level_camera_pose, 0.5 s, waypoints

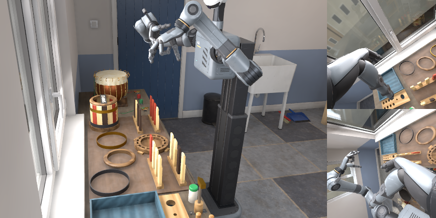R 12 267 1588, 70 -11 -71, -39 77 -50, 96, tips 17 -13 122, 29 106 123, 6 107 125, -13 40 67. L 17 307 1245, 0 100 0, 97 0 25, 96, tips 17 13 122, 29 -106 123, 6 -107 125, -13 -40 67. Base. Camera 980, 1 40 92, 100 -3 0
R503567647570489429461577450096t500500500i500500500m500500500r500500500 L504577561500600500597500525096t500500500i500500500m500500500r500500500 B500500500

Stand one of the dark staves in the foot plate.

R465544661472423443535547419096
